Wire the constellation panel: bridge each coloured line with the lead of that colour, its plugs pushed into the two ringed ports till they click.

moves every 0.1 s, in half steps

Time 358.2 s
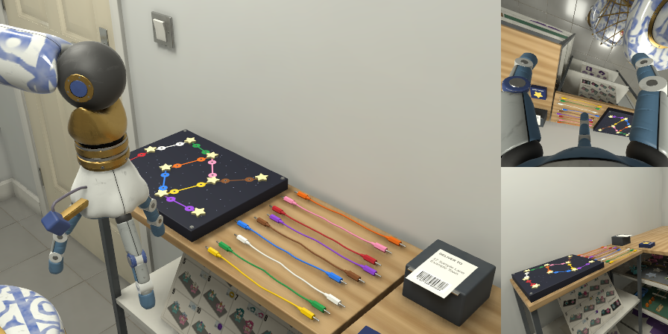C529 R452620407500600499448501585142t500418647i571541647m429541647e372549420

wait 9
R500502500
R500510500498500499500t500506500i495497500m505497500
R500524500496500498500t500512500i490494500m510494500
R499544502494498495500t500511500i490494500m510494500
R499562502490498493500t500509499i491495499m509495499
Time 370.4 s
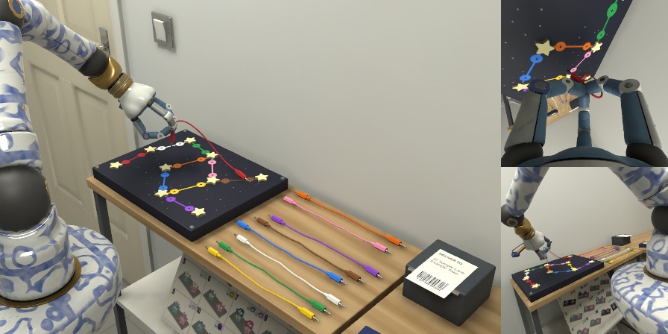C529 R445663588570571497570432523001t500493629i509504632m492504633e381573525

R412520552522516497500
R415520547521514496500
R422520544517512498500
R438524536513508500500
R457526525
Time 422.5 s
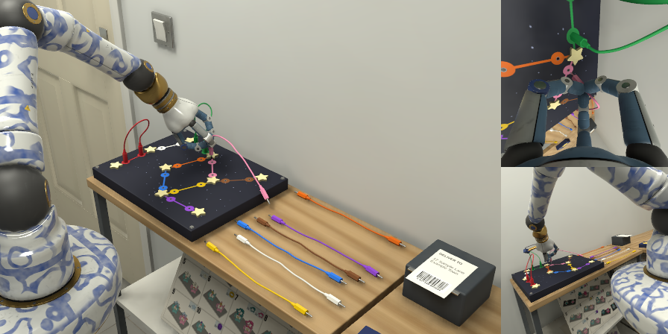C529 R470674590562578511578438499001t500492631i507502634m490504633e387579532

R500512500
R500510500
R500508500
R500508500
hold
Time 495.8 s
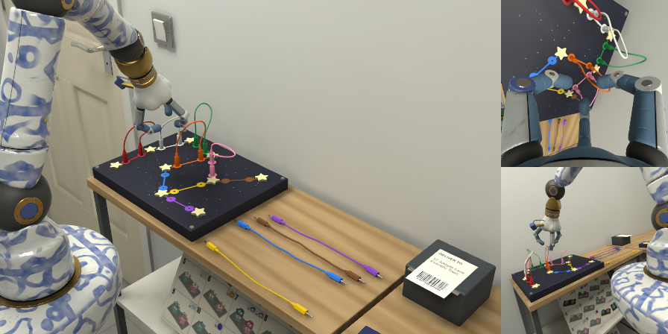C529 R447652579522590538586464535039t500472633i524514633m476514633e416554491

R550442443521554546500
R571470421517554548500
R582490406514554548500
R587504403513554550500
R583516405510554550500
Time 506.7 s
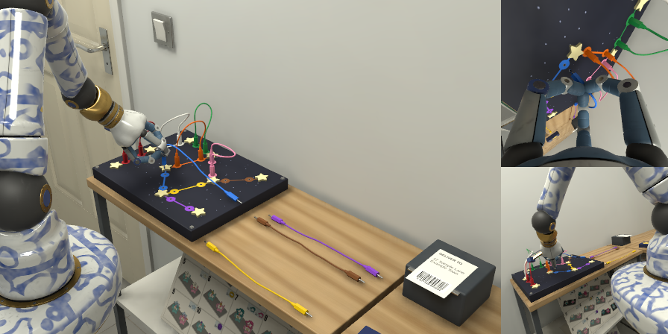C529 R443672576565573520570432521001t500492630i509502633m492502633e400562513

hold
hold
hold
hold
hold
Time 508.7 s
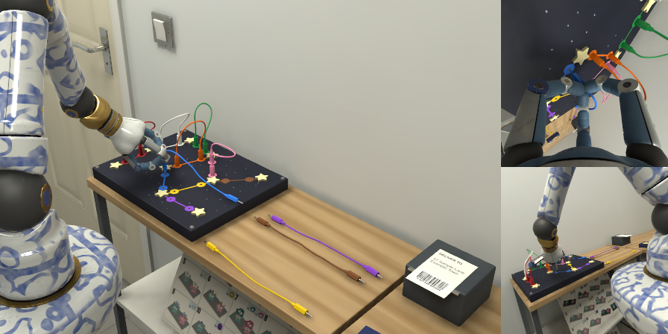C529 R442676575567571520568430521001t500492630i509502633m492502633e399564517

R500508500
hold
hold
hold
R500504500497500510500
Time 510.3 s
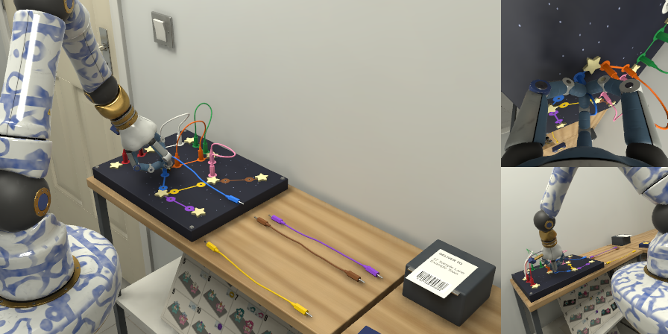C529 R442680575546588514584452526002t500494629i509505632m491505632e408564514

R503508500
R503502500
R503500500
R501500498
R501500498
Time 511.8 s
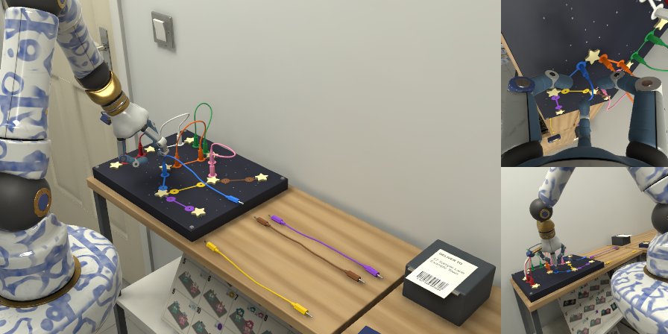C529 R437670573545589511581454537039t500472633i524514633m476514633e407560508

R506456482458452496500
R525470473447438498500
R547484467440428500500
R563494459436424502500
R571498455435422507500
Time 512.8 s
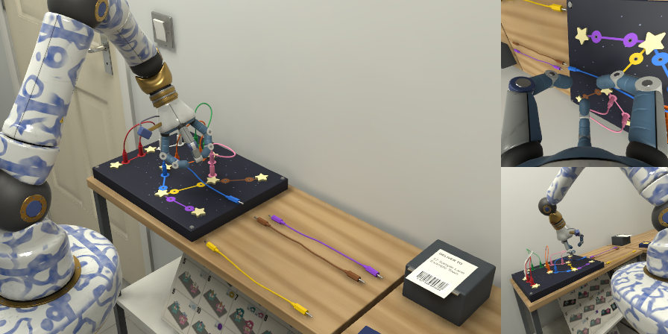C529 R466666551542586470469545584039t500472633i524514633m476514633e424563506

R548530469451444523500e550532517
R535536476461458519500
R520532483476472512500
R509524492488486506500
R502510497496494502500
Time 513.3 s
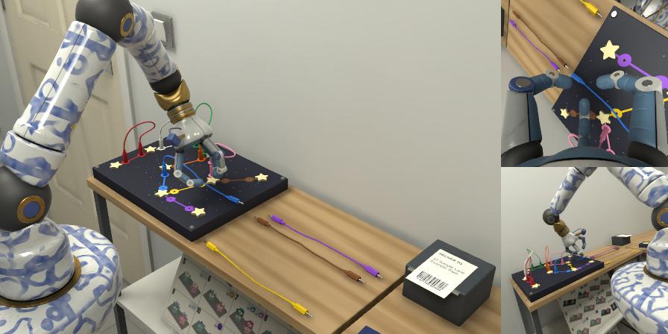C529 R473674545541582460441557557039t500472633i524514633m476514633e434570510

R500502500
hold
hold
R524512498501492498500t500507500i496497500m504498500
R546526495501484498500
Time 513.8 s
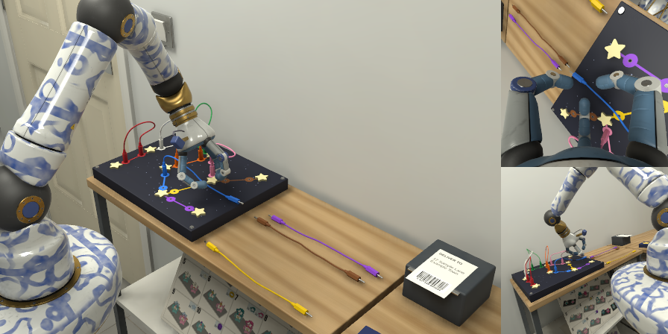C529 R475675546542582461440557556038t500473633i523514633m477513632e434570510

R549536494500482500500i496497500m504498500
R535538496500484500500t500503500i495498500m504497500
R520532497t500502500i495498500m504497500
R508524496t500503500i495498500m504497500
R503514500t500503500i495497500m504498500
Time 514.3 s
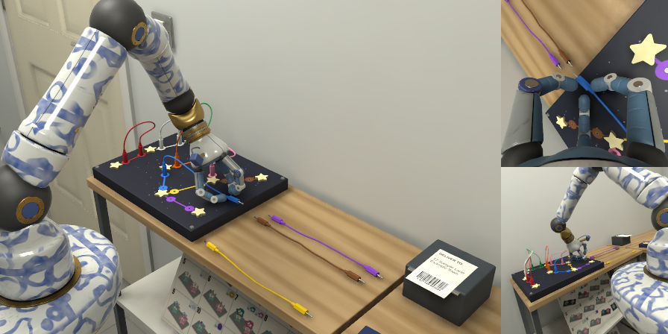C529 R483684544546582465435557549021t500481633i516510633m483509633e439574511

R500508500500498500500t500504500i496497500m504498500
R500506500t500504500i496497500m504498500
Rt500504500i495497500m504498500
Rt500504500i495497500m504498500
Rt500505500i495497500m504498500
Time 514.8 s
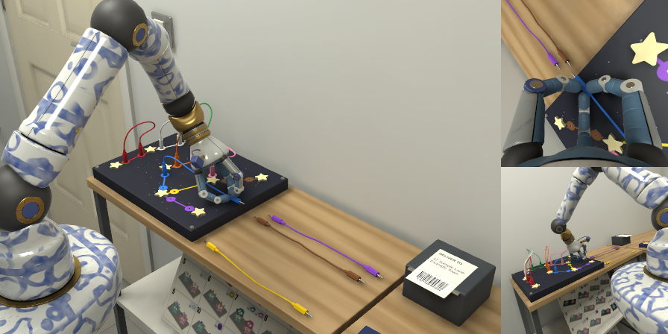C529 R483685544546582466434557549009t500487633i510505633m488506633e439575512

Rt500505500i495497500m505498500
Rt500500499i498499499m501500500
R500494500t500502498i494497495m505497496
R500486500t500505496i490495491m509495492
R500478500t500507495i489494490m512494490
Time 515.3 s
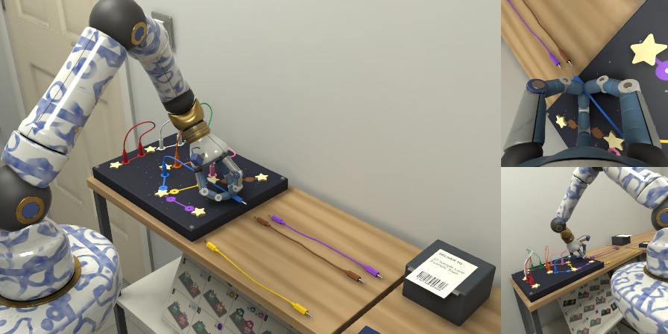C529 R483683544546582466434557549004t500490631i508504633m489505633e439574511

R500472500t500507495i488494490
R500468500
R500468500t500505497
R500472500
R501480498
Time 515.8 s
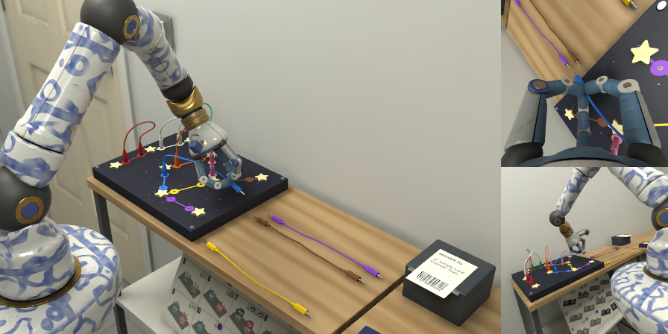C529 R483675545546582466434557549002t500492630i507503632m490504632e436570508

R501488498
R500496500
hold
hold
hold
R498490499505502504500
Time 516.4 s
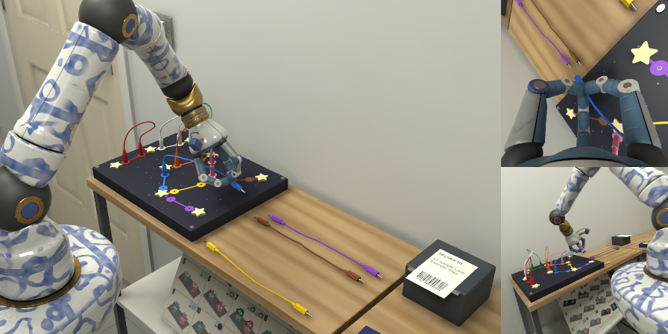C529 R483674544546582466434557549002t500492630i507503632m490504632e436570508

R496480502514504508500
R485474504524506515500
R471474509531508523500
R455478514536512529500
R441482519541514535500
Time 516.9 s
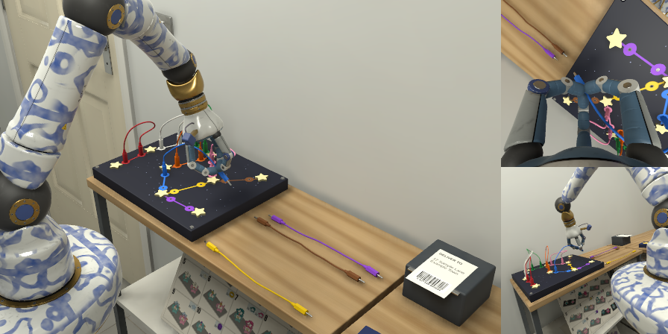C529 R475669547527595486431529566002t500492630i507503632m490504632e433563496

R431490523543516539500
R424494526542516541500
R421498526541516543500e511492446
R424500526539516544500
R428502524537514545500
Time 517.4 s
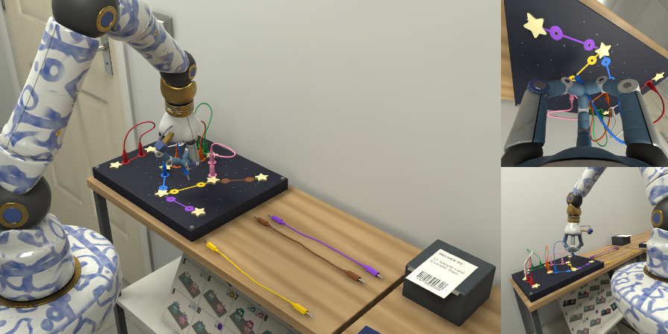C529 R454668555492597521440478577002t500492630i507503632m490504632e433559483

R433506523533512542500
R447514518528510536500
R463518513521508528500
R480518507513506520500
R490516503509504512500
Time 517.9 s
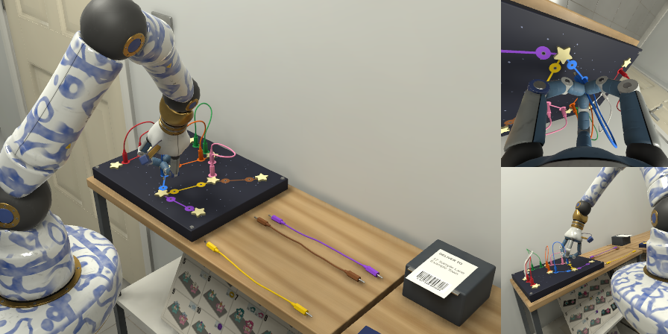C529 R443672559472587541455451574002t500492630i507503632m490504632e445564474

hold
hold
R497500500
hold
hold
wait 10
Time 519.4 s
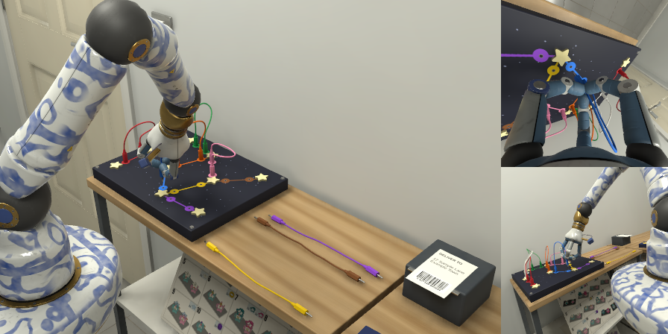C529 R442672560471586542456449574002t500492630i507503632m490504632e447566473

R500508500499500502500
R500516500
R500518500
R500514500
R500512500
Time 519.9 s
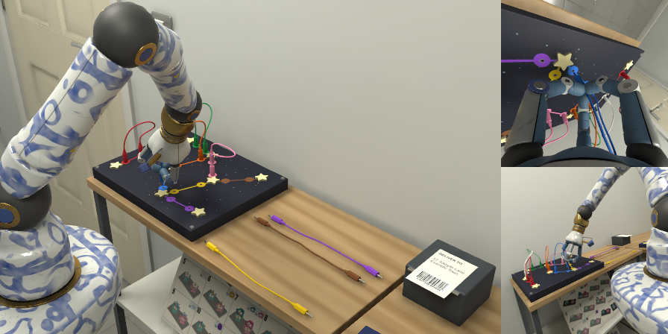C529 R442676560470586542456449574002t500492630i507503632m490504632e449568474

R500510500
R500508500
R500508500
hold
hold
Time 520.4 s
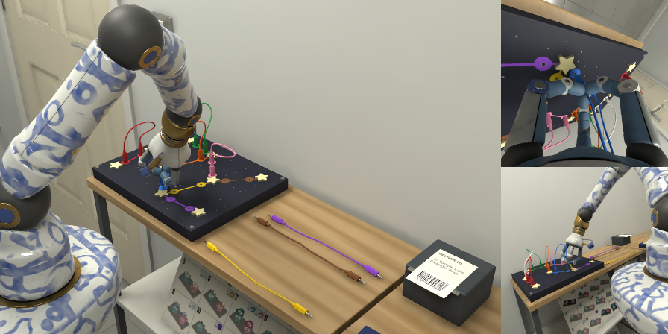C529 R442678560470586542456449574002t500492630i507503632m490504632e451569475

hold
R500508500498500499500
R500514500495500496500
R500516500494500495500
R500516500494500495500
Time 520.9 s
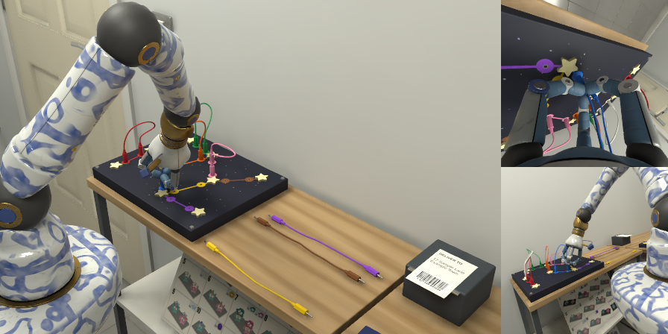C529 R442680560472588539455452575002t500493630i508504632m490504632e450568478

R500520500
R500522500
R500522500
R500524500
hold
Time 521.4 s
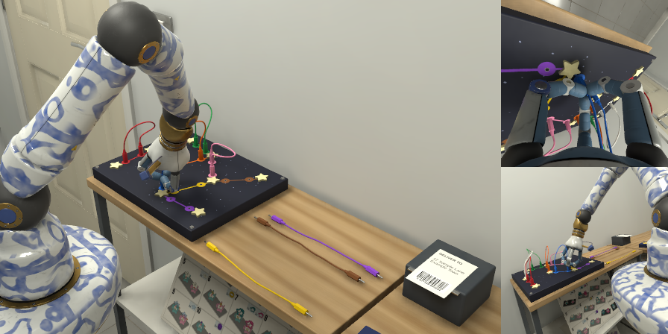C529 R442682559473588539455453576003t500495628i508506630m489507630e450569479

R499516502
R499508502
R499502502
R499500502
R500500500
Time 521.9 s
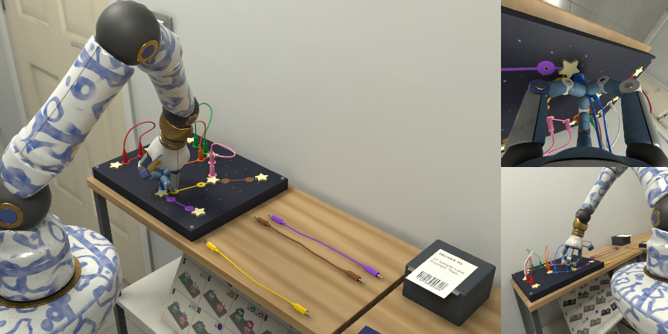C529 R442681560473588538455453576002t500493629i508505632m490505631e449568479

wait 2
R500500500t500501499i491495493m509496494
R500498500t500493502i501500498m500501498
R502494497t500483504i512507500m490507500
R506488492t500480503i516510501m486510501
R508474486499502502500i515510502m486509502
R509460484498506503500i508505501m493505501
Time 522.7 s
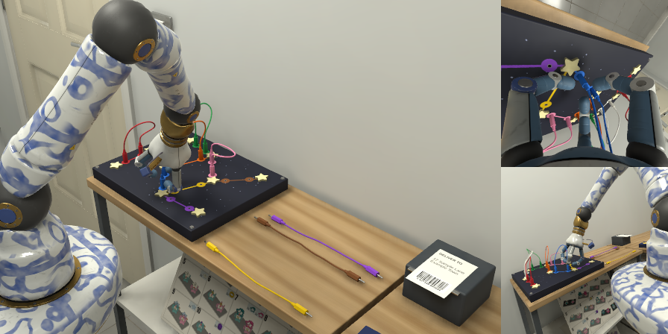C529 R443678558473588538455453577034t500474633i521512632m479512632e447567477

R509440484496518509500
R509422484490536517500
R510406487481558528500
R510400487477574538500
R517412473473582543500
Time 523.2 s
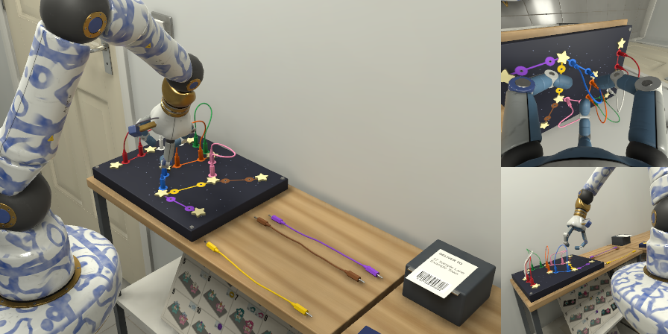C529 R446657554472588539499459591039t500472633i524514633m476514632e430556471

R532432454472586544500
R546460432471588546500
R556484415471586546500
R563500405471586546500
R563514405469586545500
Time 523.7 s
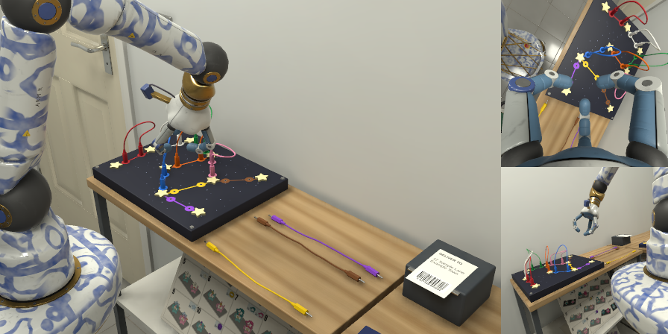C529 R458647535468585541576497565039t500472633i524514633m476514632e421552468

R557536413468586546500
R550558423467586548500
R543582435464586548500
R537598443464584545500
R533604449465580544500e582544484
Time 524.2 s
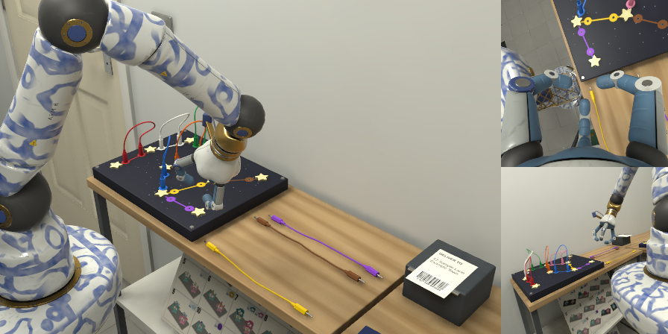C529 R470664515465583543588545486039t500472633i524514633m476514632e436559463

R529600454467574541500
R526588462473562533500
R519572472479546524500
R512546481488526513500
R506526489494512505500
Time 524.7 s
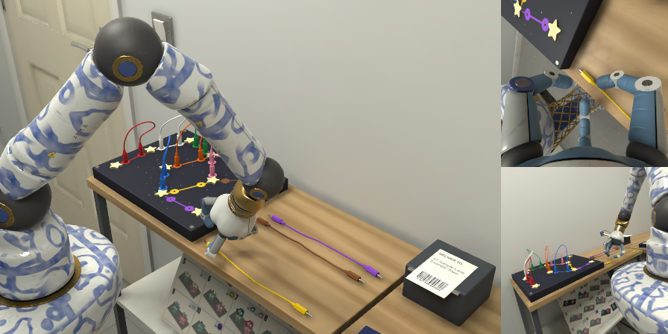C529 R476685506463582544554558439039t500472633i524514633m476514632e452570461

hold
R500502500
hold
hold
R495504506t500507500i496498500m504497500
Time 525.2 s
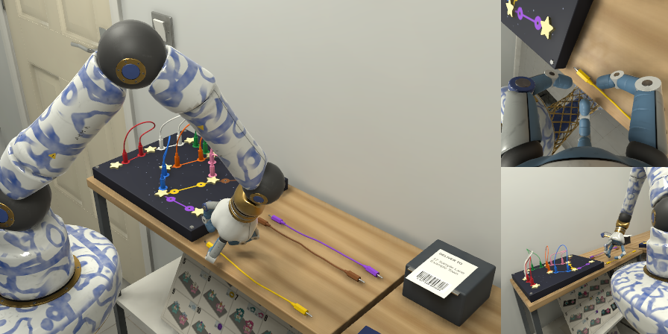C529 R476687506463582544553557437039t500472633i524514633m476514632e453570461

R489510512
R489516512i496498500
R491518508t500503500i496497500m504498500
R494520505t500502500i496497500m504498500
R496520505t500502500i496497500m504498500
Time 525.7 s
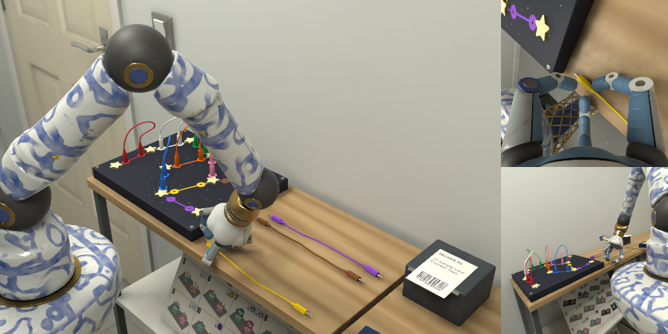C529 R474691508463582544553557437025t500480633i518510633m482510632e455572462

R498514503t500503500i495498500m504497500
R500508500t500504500i495498500m504497500
R500506500t500504500i495498500m504498500
R500506500t500504500i495498500m504498500
Rt500504500i495499500m504498500
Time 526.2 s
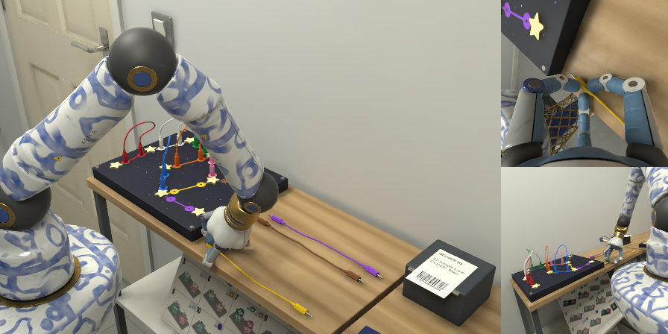C529 R474693508464582544553557437012t500485633i512505632m487506632e456573462

Rt500504500i495499500m504499500
Rt500505500i495499500m505499500
R499502502t500500499i499501500m501501500
R499496502t500502498i495499497m505499497
R499490502t500502498i494498496m506498496
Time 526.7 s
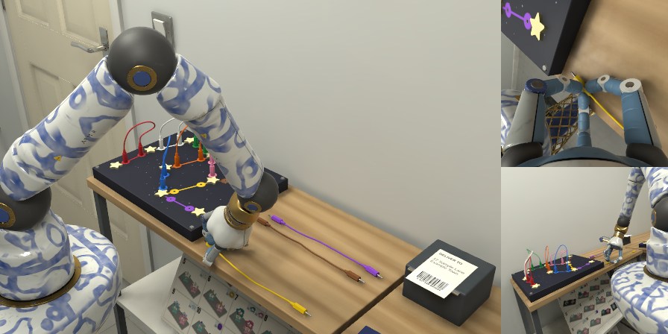C529 R474693508464582544553557437008t500488632i510505633m488505633e456573462

R500480500t500504498i494498496m506498496
R500472500m506498496
R500468500t500504498i493497495m507497496
R500468500i492496494m508496495
R500472500m508496494
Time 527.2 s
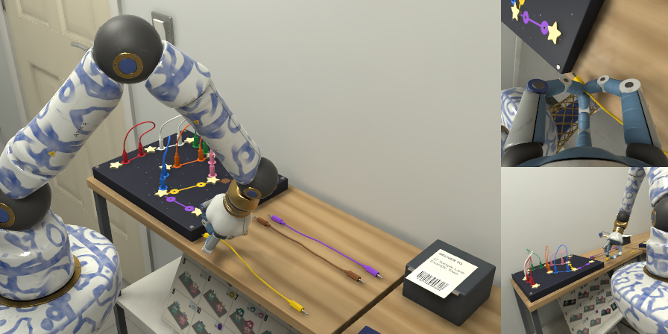C529 R474685508464582544553557437005t500490631i509504633m489505633e451569463

R500478500t500503498i491496493m509496493
Rt500504498i490495493m510495493
Ri489495492m511495492
R500500500t500505497i489495491m511494491
hold
